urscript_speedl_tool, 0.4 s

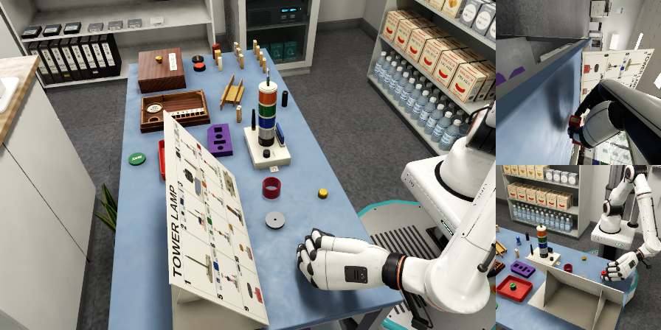R 139 684 400, -24 55 80, -97 -4 -26, 11, tips 23 44 177, 22 88 178, 9 64 89, -15 61 79, -31 59 73. Base. Camera 710, -1 71 70, 100 2 0

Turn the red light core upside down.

speedl(in_tool([0.010, 0.001, 0.008, 0.00, 0.00, 0.00]), a=5)
rq_move(255)
set_thumb([-0.002, -0.012, 0.002])
set_index([0.000, 0.013, 0.002])
set_middle([0.000, -0.003, 0.013])
set_ring([0.001, -0.006, 0.012])
set_little([0.001, -0.002, 0.007])
set_base([0.000, 0.000, 0.000])
